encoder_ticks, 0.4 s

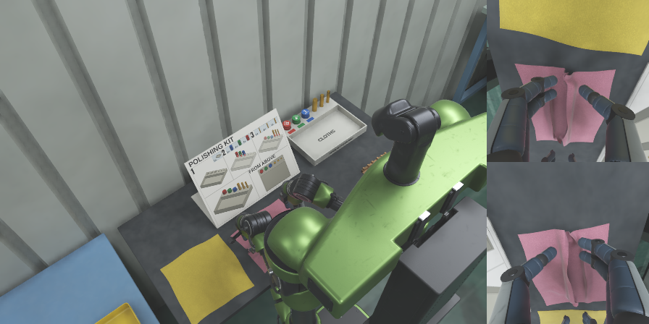R joints -28 -10 119 -19 -74 -152, 423 -76 920, 0 0 -100, -100 1 0, 32, tips 0 -26 145, 12 24 147, -12 24 147. L joints -18 -14 122 -12 -71 -162, 423 130 919, 0 0 -100, 100 -1 0, 32, tips 0 25 145, 12 -24 147, -12 -24 147. Torso joints 699. Base. Camera -210 513 2321, 52 -33 -78, -62 -78 -8
1727,1937,3404,1834,1204,319,32,0,-26,145,12,24,147,-12,24,147,1838,1894,3440,1911,1246,203,32,0,25,145,12,-24,147,-12,-24,147,699,0,0,2048

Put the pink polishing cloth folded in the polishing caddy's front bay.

1730,1933,3384,1833,1229,325,33,0,-26,146,12,23,146,-12,24,146,1837,1892,3422,1909,1267,209,32,0,26,145,12,-24,147,-12,-24,147,699,0,0,2048
